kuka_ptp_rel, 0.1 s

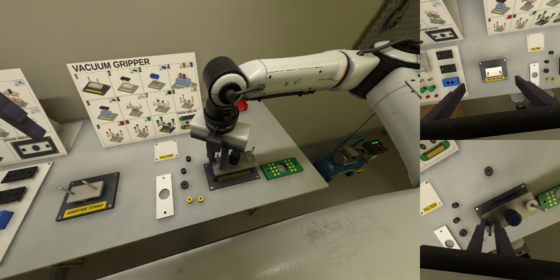R joints 93 33 -89 121 -86 91 124, 347 -92 906, 0 0 -100, -58 -82 0, 23. L joints 127 62 -99 103 112 -109 43, 401 331 1083, 0 0 -100, 0 -100 0, 128. Torso joints 319. Base. Head -14 51. Camera 144 -18 1282, 61 -15 -78, -24 -97 0

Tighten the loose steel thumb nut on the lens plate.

R: PTP_REL {A1 0.07, A2 0.01, A3 -0.08, A4 0.01, A5 0.01, A6 -0.08, A7 11.12}
R: GRIP(0.0)
